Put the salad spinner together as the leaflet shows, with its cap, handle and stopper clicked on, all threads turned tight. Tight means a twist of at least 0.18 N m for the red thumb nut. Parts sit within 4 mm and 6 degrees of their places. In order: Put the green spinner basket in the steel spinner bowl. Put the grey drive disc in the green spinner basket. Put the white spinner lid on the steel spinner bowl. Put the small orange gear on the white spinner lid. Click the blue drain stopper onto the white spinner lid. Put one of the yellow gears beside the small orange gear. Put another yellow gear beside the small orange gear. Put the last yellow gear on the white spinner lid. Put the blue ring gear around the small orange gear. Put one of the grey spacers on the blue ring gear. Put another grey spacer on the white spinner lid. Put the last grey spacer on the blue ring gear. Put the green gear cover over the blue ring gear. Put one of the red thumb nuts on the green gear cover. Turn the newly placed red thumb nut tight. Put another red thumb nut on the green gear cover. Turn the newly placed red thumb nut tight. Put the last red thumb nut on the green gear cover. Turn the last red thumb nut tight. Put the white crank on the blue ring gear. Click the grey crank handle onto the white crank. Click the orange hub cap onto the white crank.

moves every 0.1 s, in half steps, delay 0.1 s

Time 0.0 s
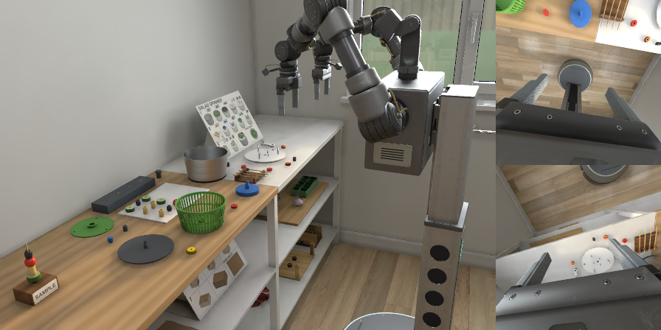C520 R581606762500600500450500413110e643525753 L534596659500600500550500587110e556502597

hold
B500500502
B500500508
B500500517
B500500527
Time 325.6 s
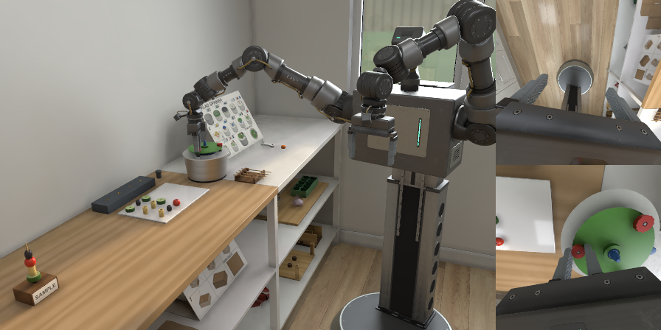C520 R440647710500600499533501594024e506552702 L584610557500600500424500565110e649517566

R501498498500616500500
R501498498500616500500
R502498501500616500500
R502498501500616500500
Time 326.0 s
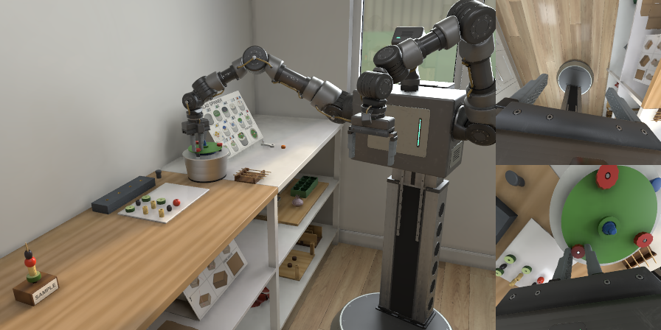C520 R440647710499600500590501543024e506555706 L584610557500600500424500565110e649517566

R501498498501618498500
R501500498501616498500
R503500499500616500500
R503498499500592500510
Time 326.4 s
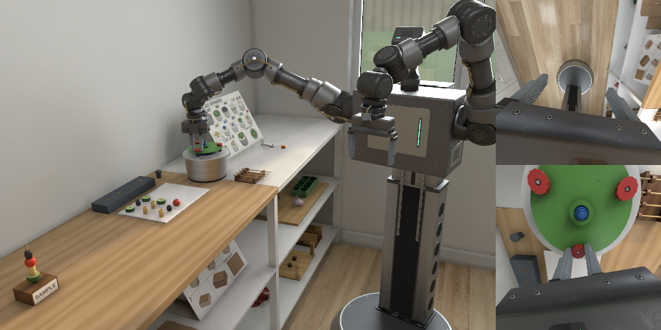C520 R440647710500600501594500467024e505559709 L584610557500600500424500565110e649517566

R502498501500552500509
hold
hold
R501500498498476499500
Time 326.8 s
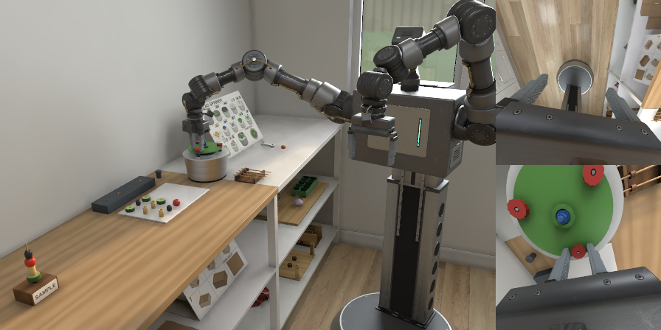C520 R441647710500600501584500446033e505560710 L584610557500600500424500565110e649517566

R500500500498434499500
R500500500500400500500
R501498498500384500500
R501498498500384500500
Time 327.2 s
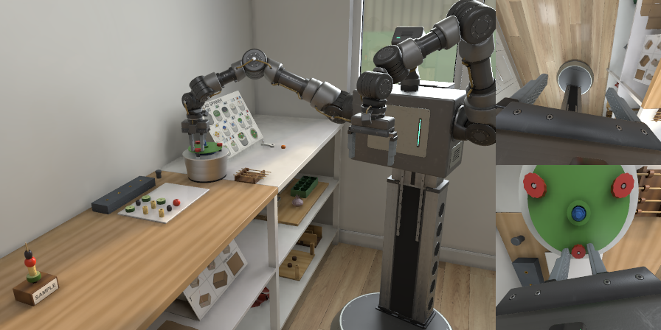C520 R440647710500600500600500499033e505557708 L584610557500600500424500565110e649517566

R503500499500384500500
R502500501500384500500
R500500500500384500500
R500500500500384500500
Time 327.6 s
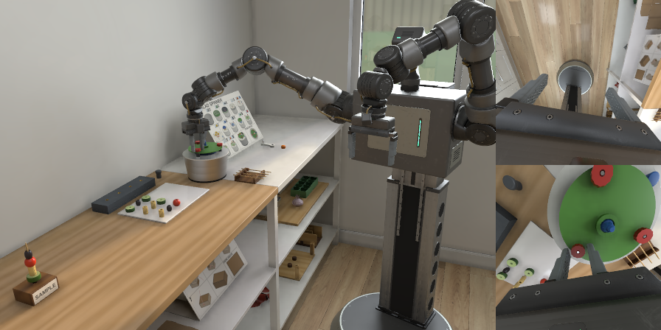C520 R441647710500600500571500570033e506554704 L584610557500600500424500565110e649517566

R500498500499384502500
R502498501498384499500
R500498500498384499500
R500500500500384500500
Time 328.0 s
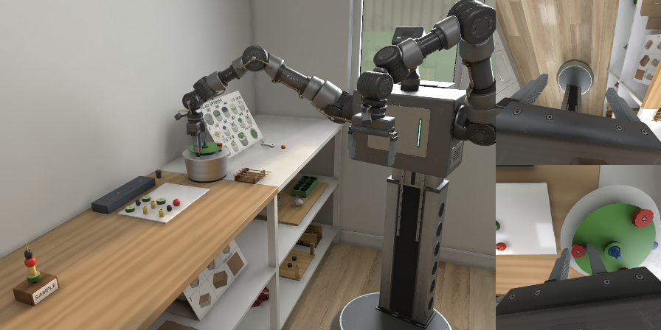C520 R441647710501600500501500600033e506552700 L584610557500600500424500565110e649517566

R500500500499384502500e495494472
R500498500499384502500
R502500501500384500500
R501500498500408500500
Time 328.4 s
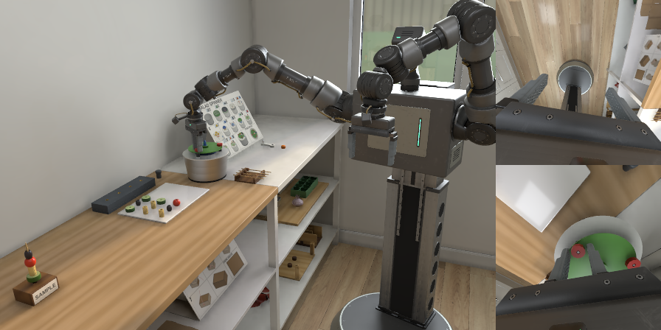C520 R441647710500600500430500571033e505551695 L584610557500600500424500565110e649516566

R500500500498450499500
R500498500498484499500
hold
hold
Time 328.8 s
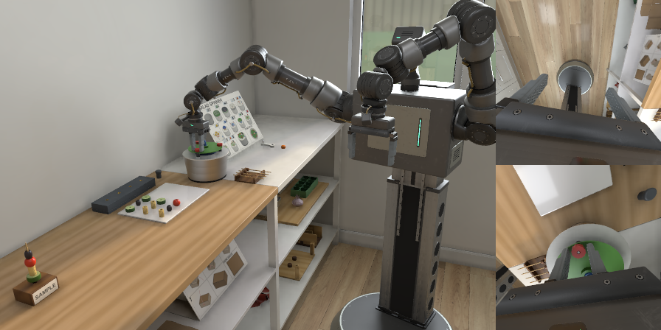C520 R441647710501600499416501554033e505552694 L584610557500600500424500565110e649516566

R501500498500500500467
hold
hold
hold
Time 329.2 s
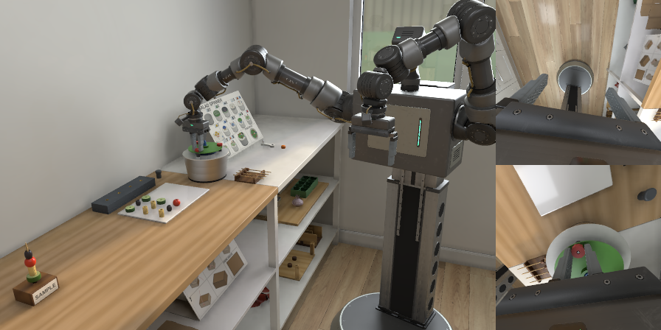C520 R441647710501600499416501554024e505552694 L584610557500600500424500565110e649516566

R500504500
R500508500
R500512500
R500514500
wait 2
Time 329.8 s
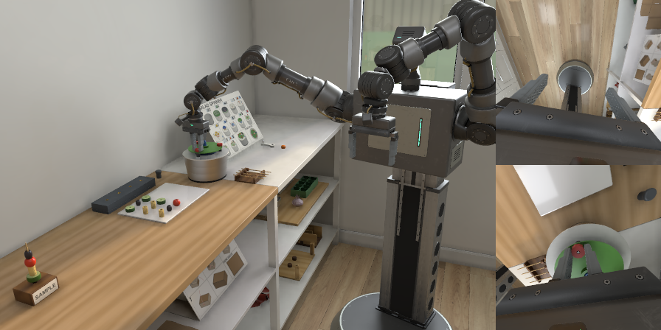C520 R441647710500600500416501554024e504552694 L585610557500600500424500565110e649516566

R500516500500504500500
R500516500500524500500
R500516500500548500500
R500516500500562500500
R500516500500562500500
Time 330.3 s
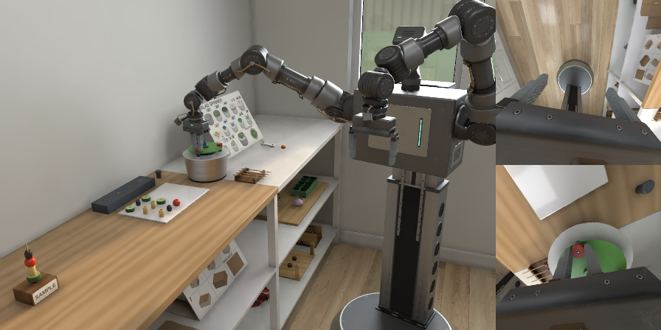C520 R441647710500600500428500569024e505552695 L585610557500600500424500565110e649516566

R500516500498552499500
R500516500498540499500
R500518500498532499500
R500518500498530499500
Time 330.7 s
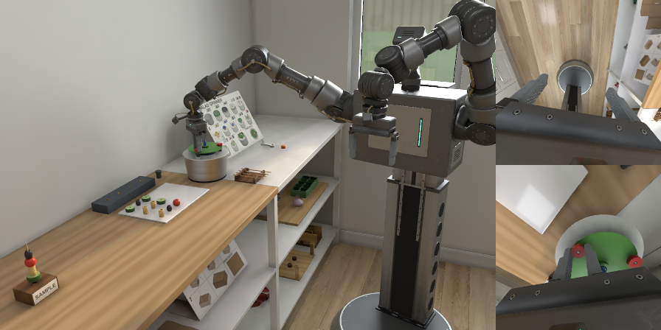C520 R441647710500600500453500588024e505552697 L585610557500600500424500565110e649516566

R500516500499530497500
R500516500499530497500
R500516500499530497500
R500518500498530499500
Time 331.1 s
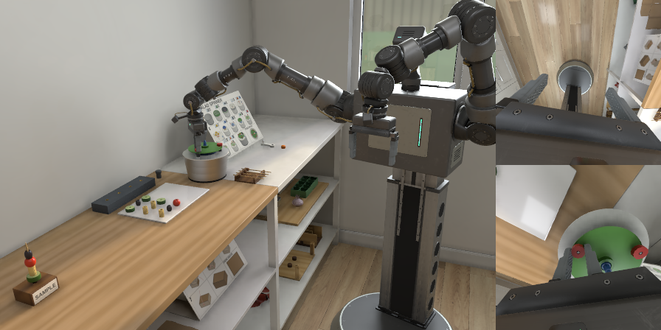C520 R441647710500600500471500596024e506552698 L585610557500600500424500565110e649516566

R500518500498530499500
R500516500498530499500
R500516500499530497500
R500518500499530497500
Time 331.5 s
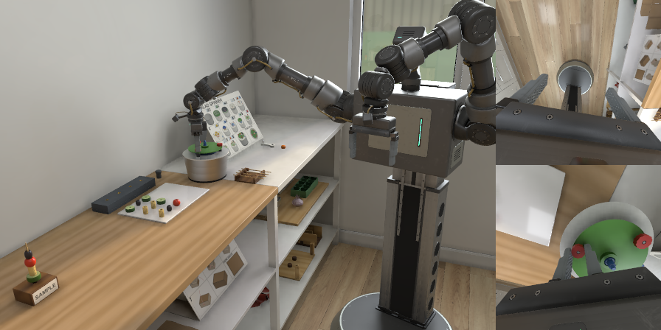C520 R441647710499600500489500599024e506552699 L585610557500600500424500565110e649516566

R500518500499532497500
R500518500499530497500
R500516500499524497500
R500516500500518500500
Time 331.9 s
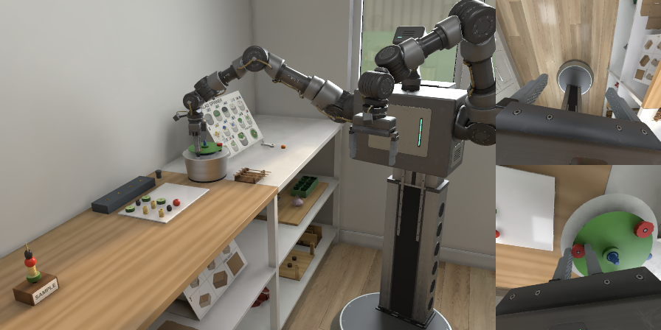C520 R441647710500600500508500600024e506552700 L585610557500600500424500565110e649516566

R500516500500514500500
R500518500498512499500
R500516500499512497500
R500516500499514497500
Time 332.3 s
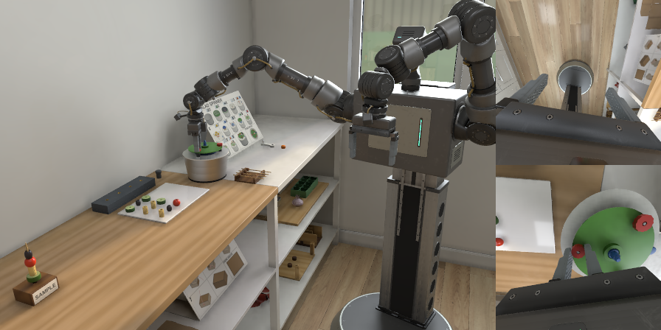C520 R441647710499600500515500599024e506552701 L585610557500600500424500565110e649516566

R500518500499514497500
R500518500499512497500
R500518500499512497500
R500516500499512497500
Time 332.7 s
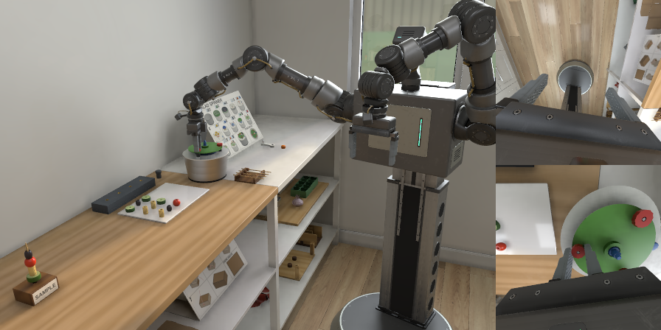C520 R441647710499600500522500598024e506552701 L585610557500600500424500565110e649516566

R500518500498514499500
R500518500498514499500
R497502501500498500500
hold
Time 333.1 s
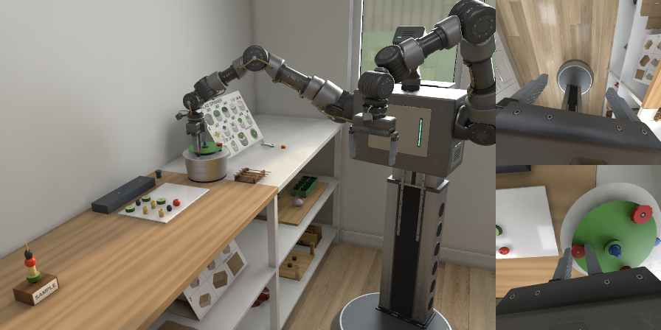C520 R441647710499600500527500596024e506552702 L585610557500600500424500565110e649516566

hold
hold
R498502499
R498502499500498500511
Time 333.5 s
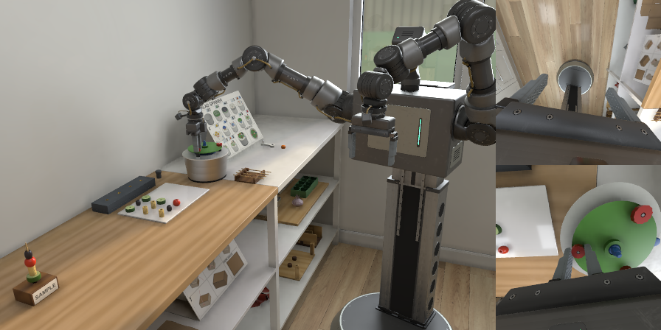C520 R440647710500600500525500597024e506552701 L584610557500600500424500565110e649516566

hold
hold
hold
hold
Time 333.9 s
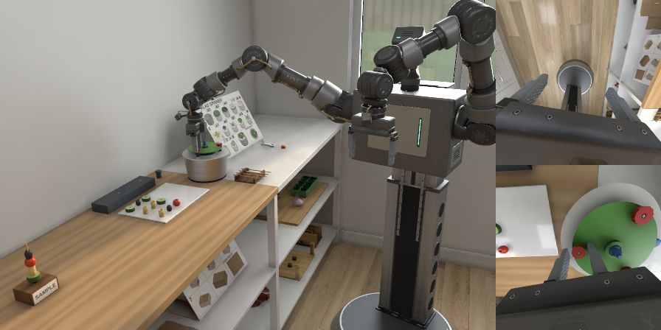C520 R440647710500600500524500597035e506552701 L584610557500600500424500565110e649516566

hold
R502496501
R500482500
R500462500
R503430503500502500500
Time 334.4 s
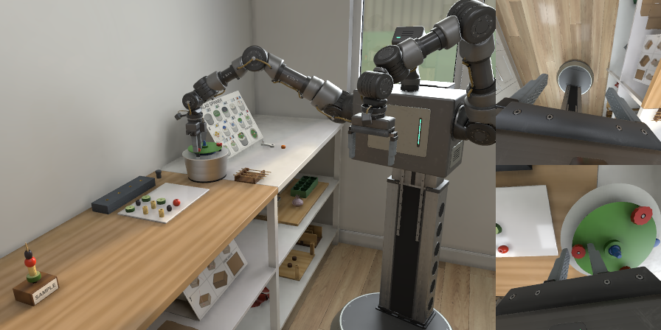C520 R440645710500600500524500597035e507551701 L584610557500600500424500565110e649516566

R510412511500504500500
R535430540500508500500
R559466570500508500503
R573498591501508498500
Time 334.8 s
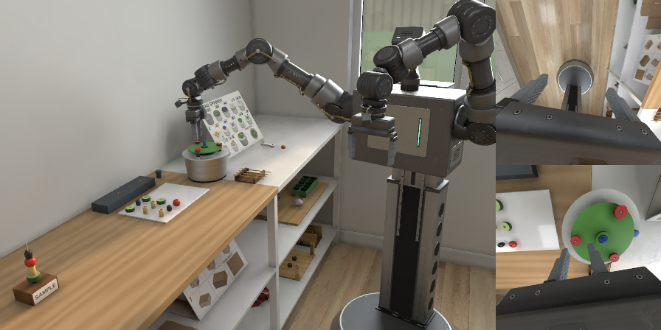C520 R444632714499600500528500596035e514542705 L584611556500600500424500565110e649516566

R575510599501510498504
R575518597501510498500
R577518593500510500500
R576518590500508500500
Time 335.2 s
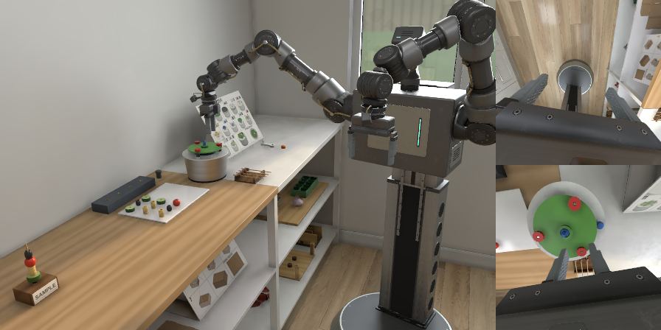C520 R458634733500600500533500594039e523538717 L584610557500600500424500565110e649516566

R575520592500508500500
R574526594501510498500
R574532594503510499503
R571536591503508499500e529508543
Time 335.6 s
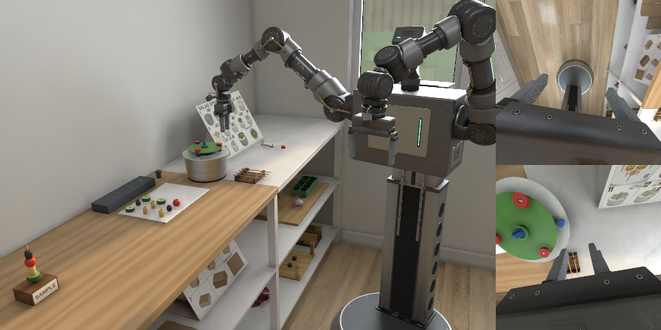C520 R473638752500600500539501592039e530538728 L584610557500600500424500565110e649516566

R572536589500508500500e527512543
R572536589500510500500e527518547
R574536590500510500500
R573538591502510501500
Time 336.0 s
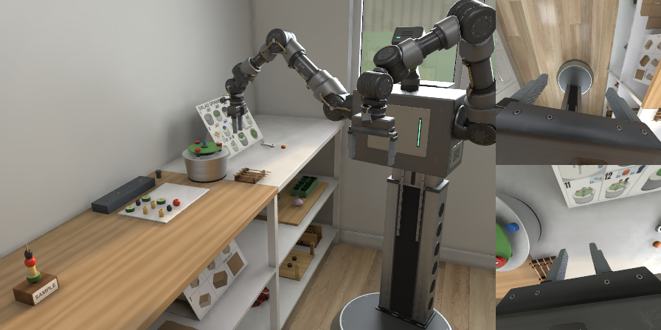C520 R486646769500600500545500589042e536541737 L584611557500600500424500565110e649517566

R571538591501508498500
R571538591501510498500
R572536589501508498500
R574538590502510501500
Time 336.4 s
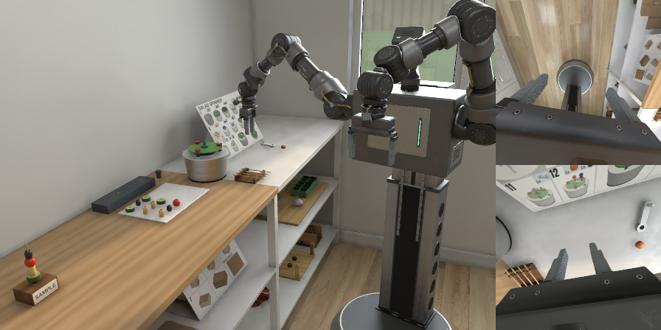C520 R500653787500600500550500586042e541548747 L584610557500600500424500565110e649517566

R573536591502508501500
R573536591502510501500
R571536591500510500500
R569534587500508500500
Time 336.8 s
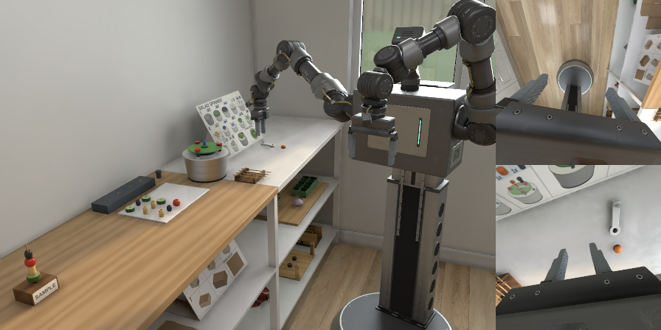C520 R514660805500600500555500583042e548556757 L584610557500600500424500565110e649516566

R565534581501508498500
R548532559503506499500
R530530535
R512518516502502501500
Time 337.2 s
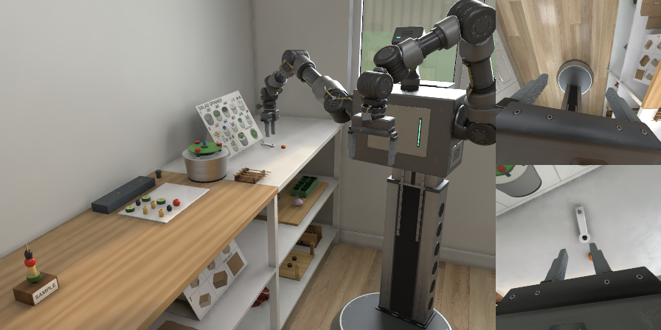C520 R525667819500600500559500580042e552566763 L584610557500600500424500565110e649516566

R504508506
hold
hold
hold
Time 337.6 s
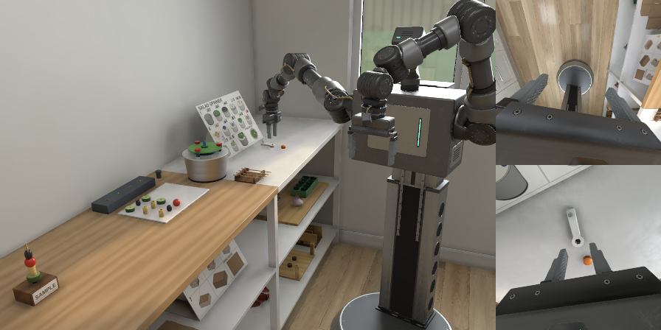C520 R526669820500600500560500580042e553567764 L584610557500600500424500565110e649516566

R498510499
R498526499
R498546499
R498556499e504542515
R500552500e512544518
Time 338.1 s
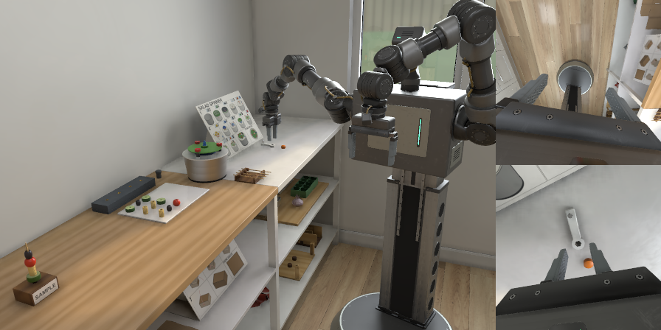C520 R526675820500600500560500580042e552573766 L584610557500600500424500565110e649516566

R500540500e511536514
R502520501e501520507
Re499506502
R501498498501500498500
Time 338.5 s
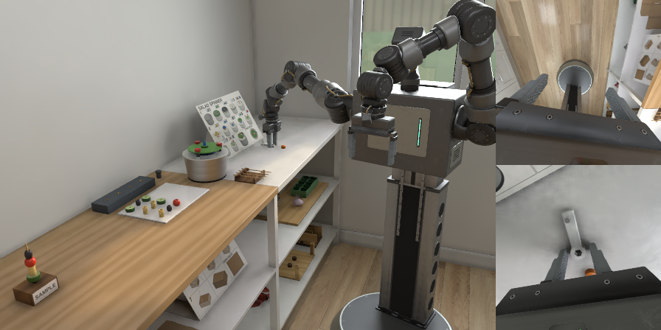C520 R526682820500600500560500580042e554577767 L584610557500600500424500565110e649516566

R501500498501500498460
R500500500500500500460
R500500500500500500460
hold
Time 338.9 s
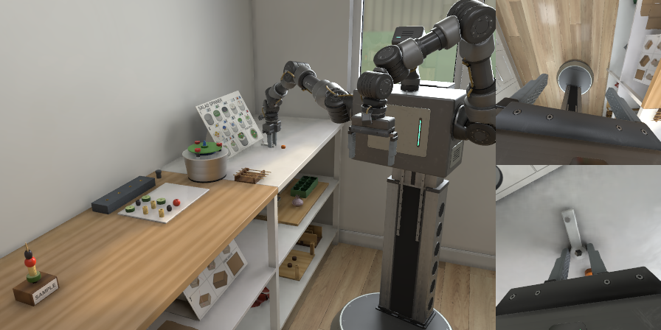C520 R526682820500600500560500580029e553578767 L584610557500600500424500565110e649516566

hold
hold
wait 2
R500482500
R500460500
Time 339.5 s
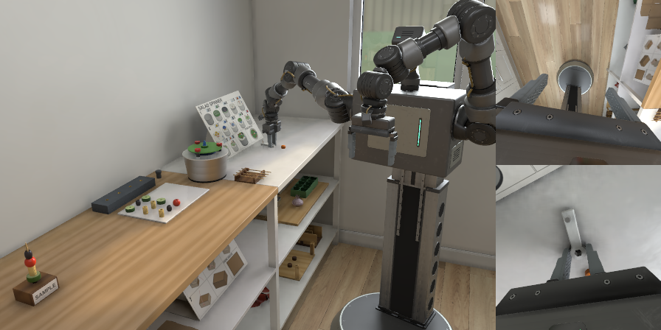C520 R526681820501600500560499580028e553577767 L584610557500600500424500565110e649516566

R500430500500502500500
R499410497
R487402481499508502500
R468408459499514502500
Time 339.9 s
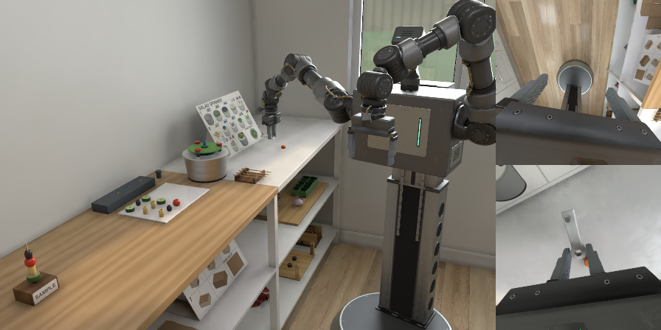C520 R525666819500600501562499579028e554565764 L584610557500600500424500565110e649516566

R449426438498518499500
R435442425498518499500
R428452420498518499500
R429452418500518500500
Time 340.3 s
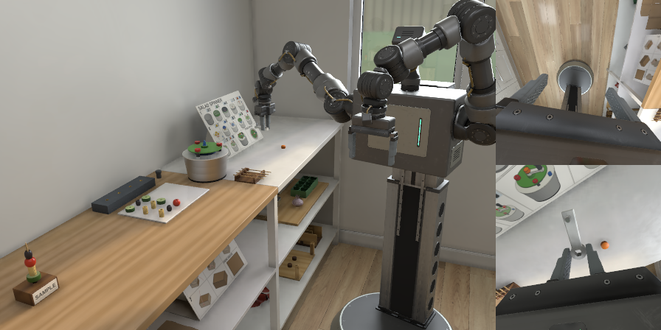C520 R513653806500600500571499571028e551553756 L584611557500600500424500565110e649516566

R432452417500518500500
R431450419499518502500
R429450418497518501500
R429452418497518501500
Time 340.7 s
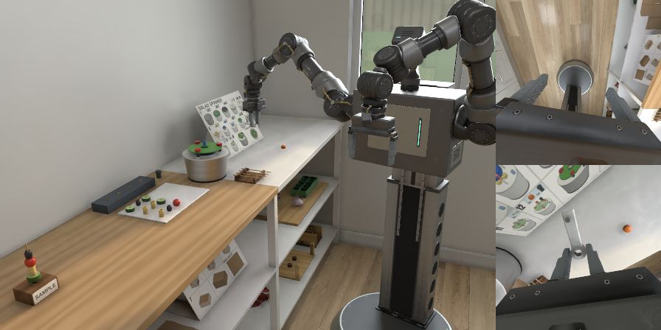C520 R500643790500600500579500561028e547545749 L584610557500600500424500565110e649516566

R432454422500516500500
R437456429500516500500
R452464441500512500500
R466474459497510501500
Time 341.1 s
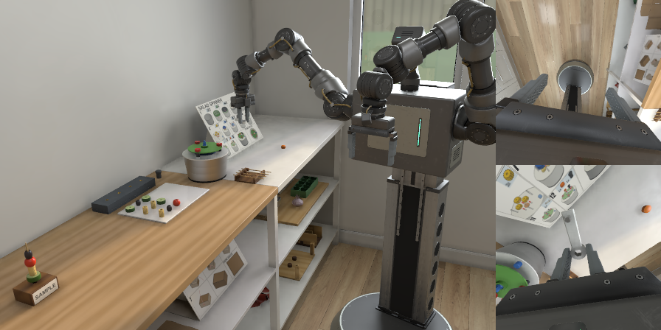C520 R488635776500600501585499553028e542540741 L584611557500600500424500565110e649516566

R483486479
R494496493
R500500500500500500500
hold
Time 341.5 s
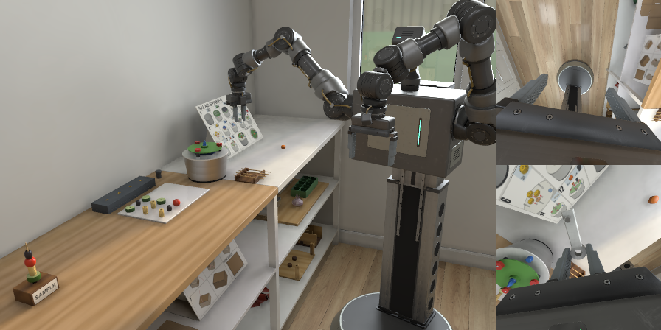C520 R486633773500600499586500551028e541540740 L584610557500600500424500565110e649516566

R500500500
hold
hold
R501500503
hold
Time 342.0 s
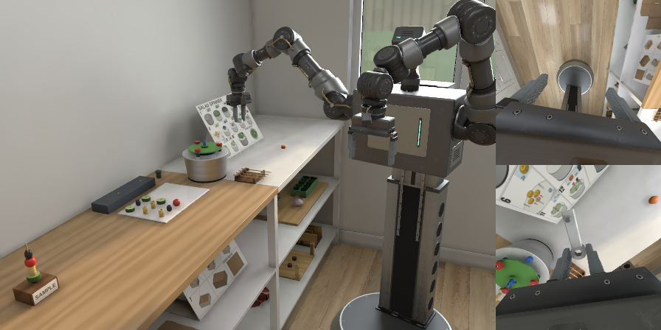C520 R486633773500600500586500551028e541540740 L584610557500600500424500565110e649516566

R500500500
hold
hold
hold
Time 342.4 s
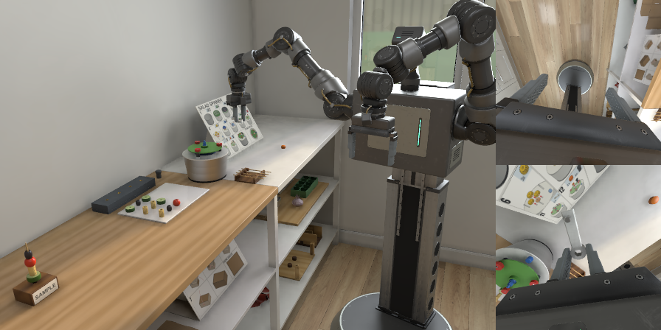C520 R486634773500600500586500551028e541540740 L584610557500600500424500565110e649516566

B502500499
B509500497
B519500493
B530500488
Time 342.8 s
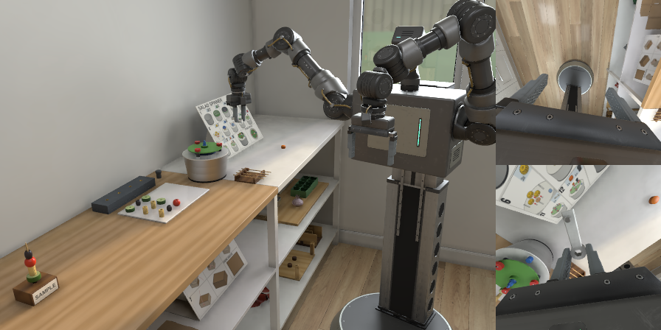C520 R485633773500600499586500550028e539540738 L583610556500600500424500565110e646516563

B540499484
B548499481
B555499479
R500500500 B561499478
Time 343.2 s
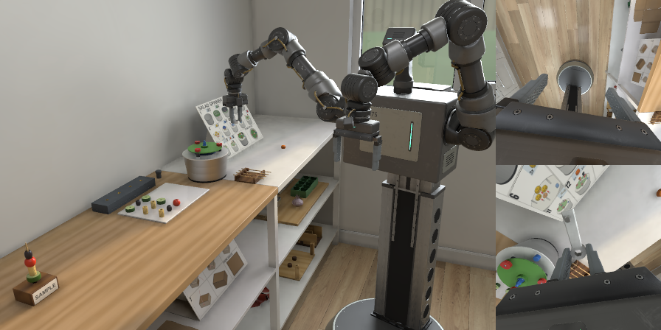C520 R479633767500600500589500546028e531540730 L566610545500600500427500569110e629516549

B566498475
R498500499 B569498474
B571498474
B571498475
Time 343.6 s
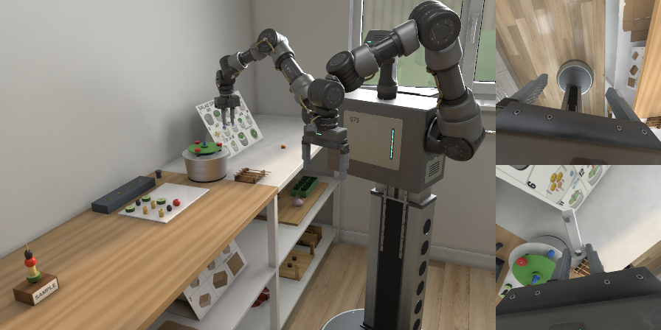C520 R469633759500600500592500539028e518540717 L540610531500600500433500574110e602516529

R500500500 B568498474
B565498476
L503498503 B561499478
B555499481
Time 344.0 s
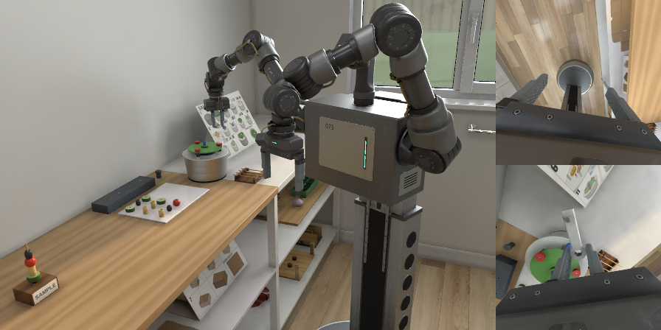C520 R458634751500600500595500532028e505540706 L511611518500600500439500579110e574516513

B547499482
R502500501 B539499485
L505498502 B529499490
B519500494
